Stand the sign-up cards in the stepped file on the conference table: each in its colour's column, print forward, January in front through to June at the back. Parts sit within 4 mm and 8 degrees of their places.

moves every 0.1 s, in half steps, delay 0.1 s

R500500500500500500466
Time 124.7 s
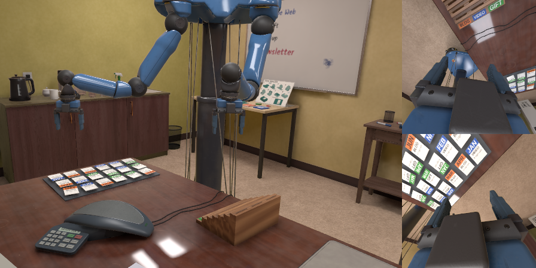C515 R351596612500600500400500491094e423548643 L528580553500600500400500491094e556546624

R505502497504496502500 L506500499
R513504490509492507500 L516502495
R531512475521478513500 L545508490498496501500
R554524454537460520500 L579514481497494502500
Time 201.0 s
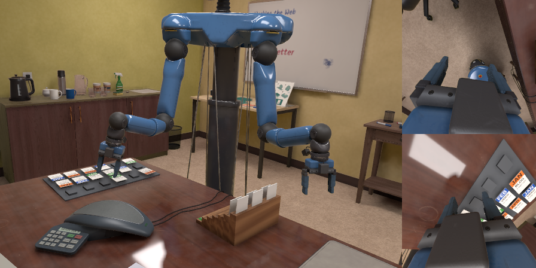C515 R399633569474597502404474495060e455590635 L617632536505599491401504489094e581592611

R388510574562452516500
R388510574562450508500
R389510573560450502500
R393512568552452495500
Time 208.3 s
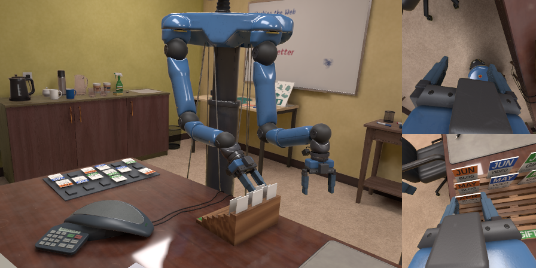C515 R556624517553560440425500434053e488585623 L617632536505599491401504489094e581592611

R500506500
hold
R500500500
hold
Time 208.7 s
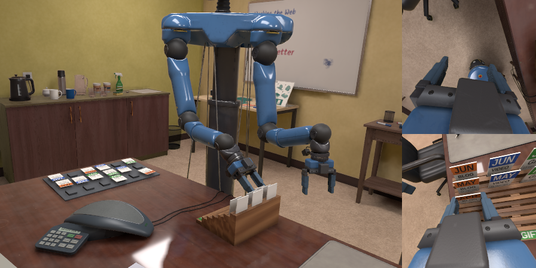C515 R556625517553560440425500434053e488585623 L617632536505599491401504489094e581592611

hold
R500500500500500500510
R500500500500500500508
hold
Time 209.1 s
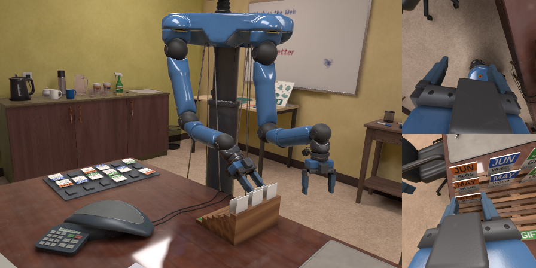C515 R556625517553560440425500434053e488585623 L617632536505599491401504489094e581592611

hold
hold
hold
hold
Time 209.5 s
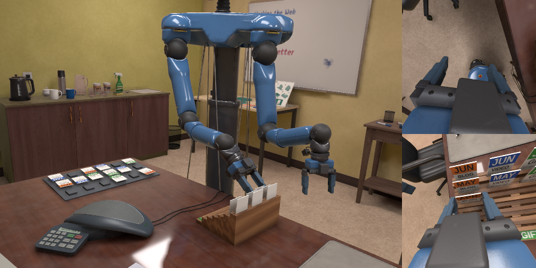C515 R556625517553560440425500434061e488585623 L617632536505599491401504489094e581592611

hold
hold
hold
hold
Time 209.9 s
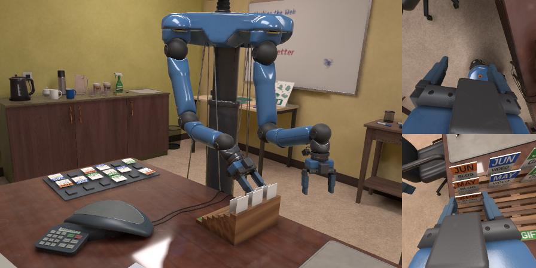C515 R556625517553560440425500434061e488585623 L617632536505599491401504489094e581592611

hold
hold
hold
hold
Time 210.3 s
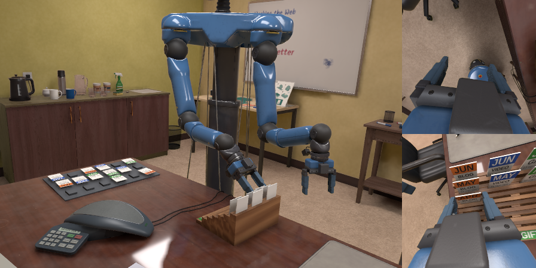C515 R556625517553560440425500434061e488585623 L617632536505599491401504489094e581592611

R493494509
R479488519
R453484537502500501500
R427480554505500504500
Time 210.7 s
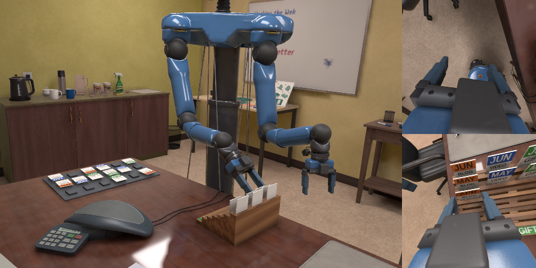C515 R553623520553560440425500434061e486586625 L617632536505599491401504489094e581592611

R407488566509500507500
R395498572513500513500
R390504571513500513500
R390508568514500511500
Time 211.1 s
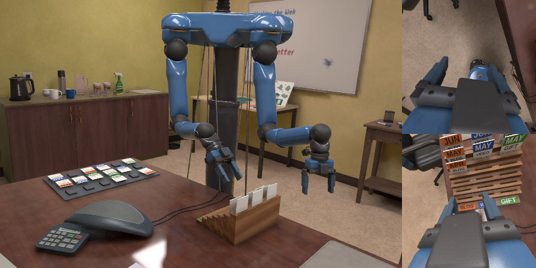C515 R529621537547569446425500434061e474593643 L617632536505599491401504489094e581592611

R390510568513498510500
R390510568510498510500
R387512569510500510500
R387512569511500509500
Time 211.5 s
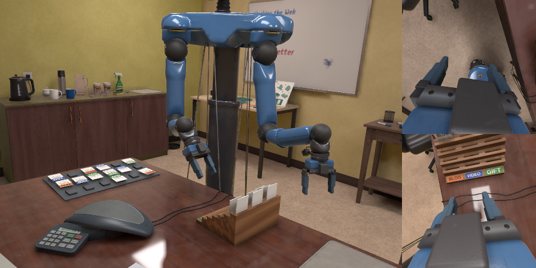C515 R507623550543576451425500433061e470594654 L617632536505599491401504489094e581592611

R387512569511500509500
R388512567510500510500
R388514567508500509500
R388514567509500507500
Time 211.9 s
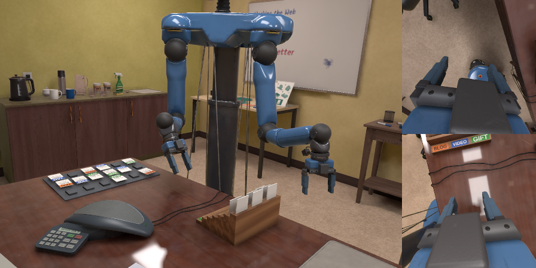C515 R483625565538582457426500433061e470594667 L617632536505599491401504489094e581592611

R387514569509500507500
R385514567510500510500
R388514567510500510500
R388514567508500509500
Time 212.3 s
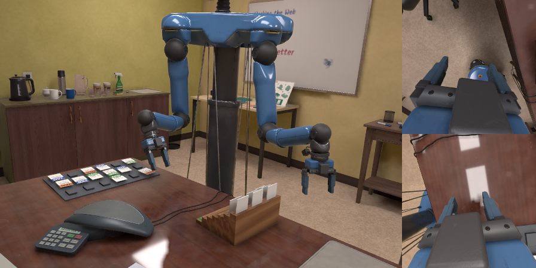C515 R458628580534586463426500433061e475593671 L617632536505599491401504489094e581592611

R385514567510500510500
R385514567511500509500
R385516567511500509500
R385516567510500510500
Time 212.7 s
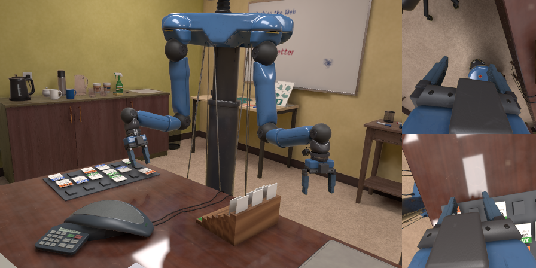C515 R430631597528591469426500433061e476594663 L617632536505599491401504489094e581592611

R384516569511500511500
R384516569514500511500
R384516569514500511500
R384516569513500513500
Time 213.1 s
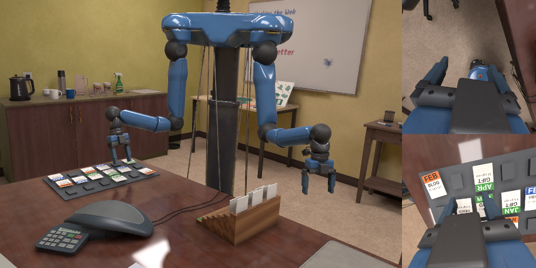C515 R405635612521595477426500433061e465594657 L617632536505599491401504489094e581592611

R388518567513498513500
R398520562513498510500
R420524549509500507500
R446526533
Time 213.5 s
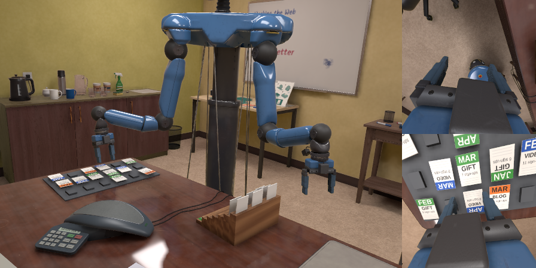C515 R386639624515597484426500433061e455593654 L617632536505599491401504489094e581592611

R472522516
R491514505
R497506500
hold
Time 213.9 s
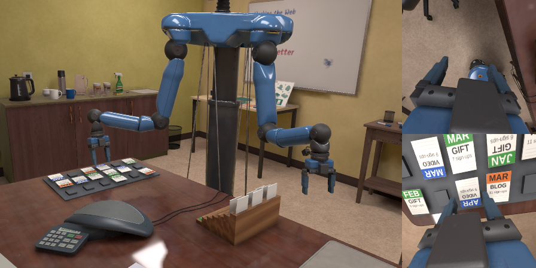C515 R381643627514598485426500433061e450592654 L617632536505599491401504489094e581592611

hold
R498506499
R498512499
R499518502
R499522502500500500488
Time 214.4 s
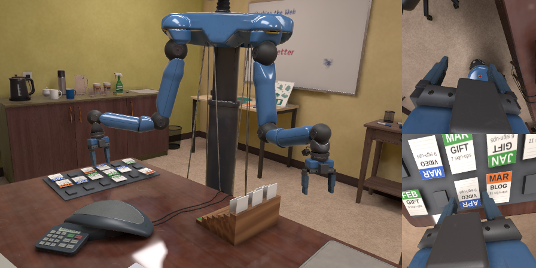C515 R380645627514598485426500433061e450592654 L617632536505599491401504489094e581592611

R500518500
R500510500
R500504500
hold
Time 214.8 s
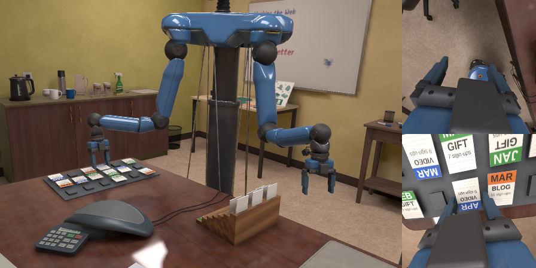C515 R380648627514598485426500433061e450592654 L617632536505599491401504489094e581592611

hold
hold
R500500500500500500495
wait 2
R500488500
R507474495500504500500
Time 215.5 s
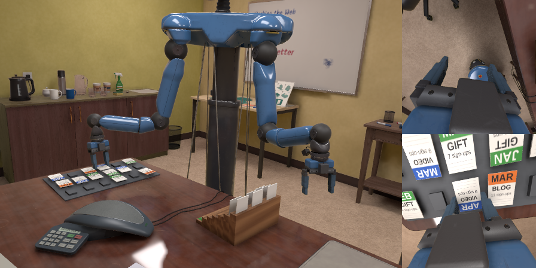C515 R380647627514598485426500433053e450592654 L617632536505599491401504489094e581592611

R534462476501516498500
R563456453502530494500
R586462436501544488500
R600470426499556482500
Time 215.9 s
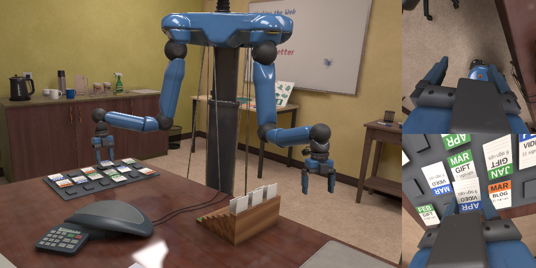C515 R392639618514598483413504450053e458593654 L617632536505599491401504489094e581592611

R606474421496558476500
R606476421492554471500
R607478419490552467500
R607480419490550464500
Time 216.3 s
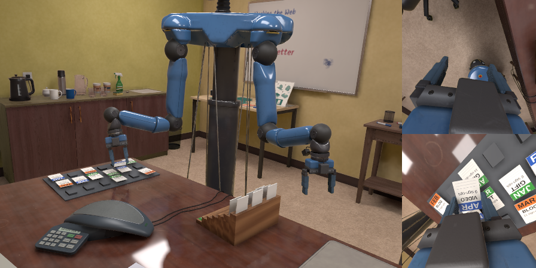C515 R413634602522594474403519485053e467594657 L617632536505599491401504489094e581592611

R609478418491548463500
R609476418492544458500
R610478419495540455500
R609478420497538452500
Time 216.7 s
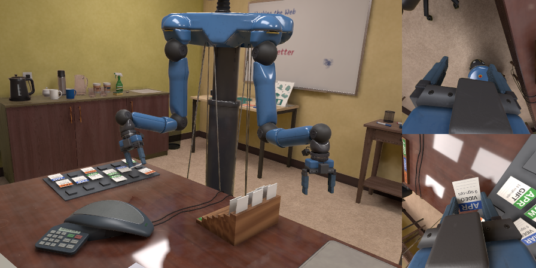C515 R437629585536584459413546517053e473594662 L617632536505599491401504489094e581592611

R609478420501536450500
R607476419503534448500
R607476419505530448500
R609478420509528446500
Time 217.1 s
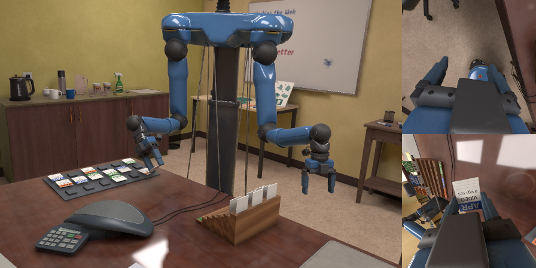C515 R464624565554566448447575540053e472594664 L617632536505599491401504489094e581592611

R609478420514528447500
R606478421515528448500
R606478421517526447500
R606478421519526446500
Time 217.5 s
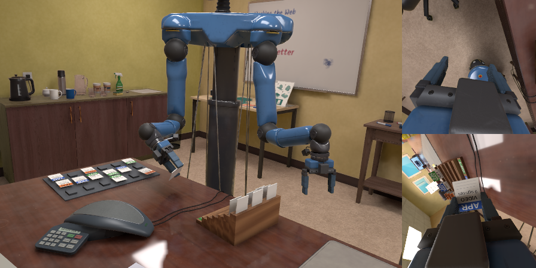C515 R488619548566549443488582556053e469594658 L617632536505599491401504489094e581592611

R603480421523528445500
R602482420526528444500
R603482418529530444500
R603482418532532444500
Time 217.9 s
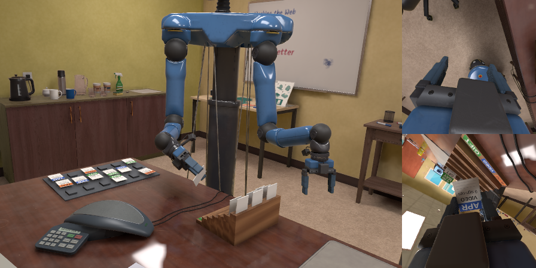C515 R511615530570533436533564569053e469593647 L617632536505599491401504489094e581592611

R600486419533534442500
R600490419535534443500
R595496422533530449500
R587502426528524458500
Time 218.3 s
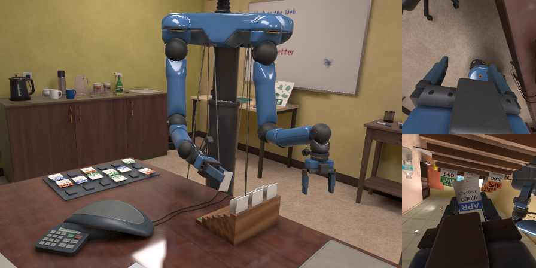C515 R533613513565521427569524568053e475590632 L617632536505599491401504489094e581592611

R567512441519514476500
R545522459509506492500
R521520481
R505512494
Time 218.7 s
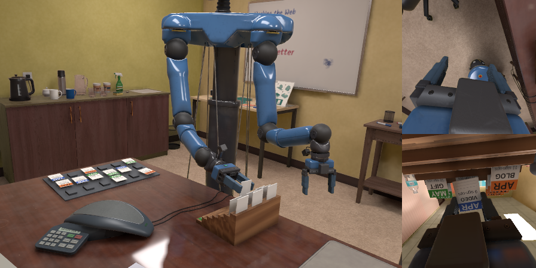C515 R544616503563521425575510565053e482585621 L617632536505599491401504489094e581592611

hold
hold
hold
hold
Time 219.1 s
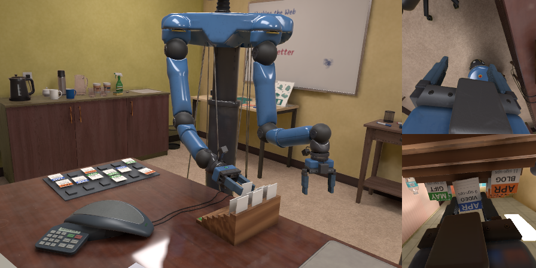C515 R544617503562521425575510565053e482585621 L617632536505599491401504489094e581592611

R500512500
R499520502
R499518502
R500514500501500498500
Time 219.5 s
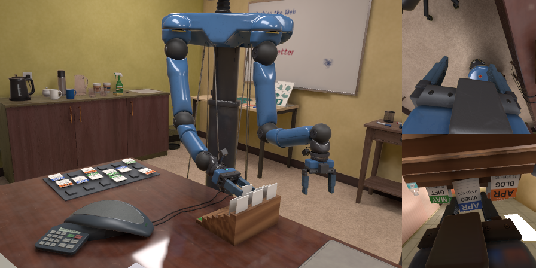C515 R544620503563521425575510565053e482585620 L617632536505599491401504489094e581592611

R500520500507500495500
R497522498510500490500
R495520496509500492500
R495516496506500492500
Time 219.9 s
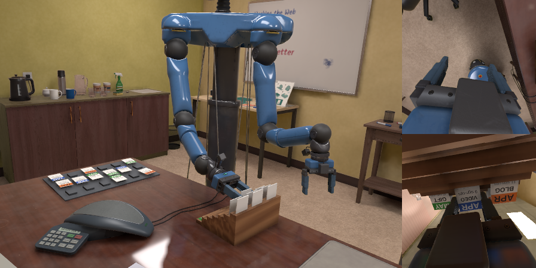C515 R543624503564521426575503566053e482583617 L617632536505599491401504489094e581592611

R497512498504500495500
R500506500
hold
hold
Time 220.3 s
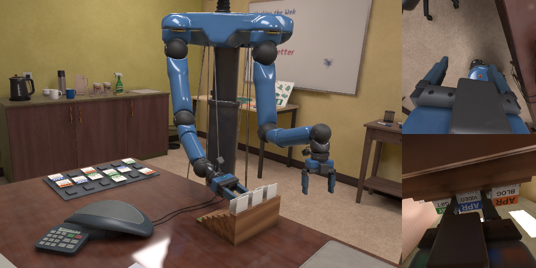C515 R543626502564521426575500566053e483582616 L617632536505599491401504489094e581592611

hold
R500502500500500500510
R500502500500500500508
hold
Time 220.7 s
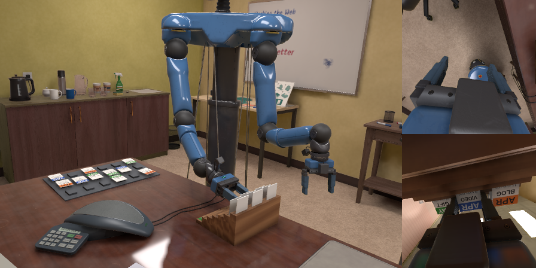C515 R543626502564521426575500566055e483582616 L617632536505599491401504489094e581592611

hold
hold
hold
R500498503
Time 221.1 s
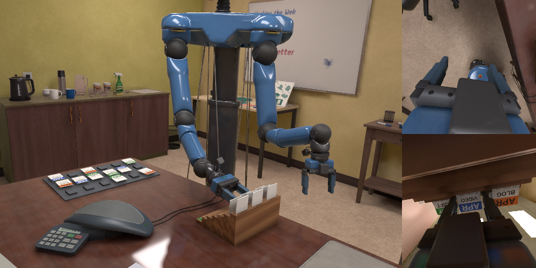C515 R543626502564521426575500566061e483582616 L617632536505599491401504489094e581592611

hold
hold
hold
hold
